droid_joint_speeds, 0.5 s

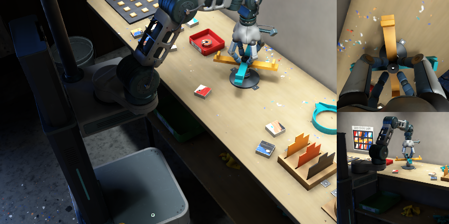R joints 66 -75 33 80 0 67 -169, 573 -82 932, 0 0 -100, -100 4 0, 39, tips 0 -29 157, 29 0 157, 0 29 158, -30 0 157. Torso joints 559. Base. Camera -104 -1188 1961, 21 67 -71, 92 -38 -9

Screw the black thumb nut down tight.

[0.00, 0.00, 0.00, 0.01, 0.00, -0.01, 0.09, 0.90, 0.000, 0.024, 0.000, -0.022, 0.000, 0.000, 0.000, -0.024, 0.000, 0.022, 0.000, 0.000, 0.000, 0.000, 0.000, 0.000]
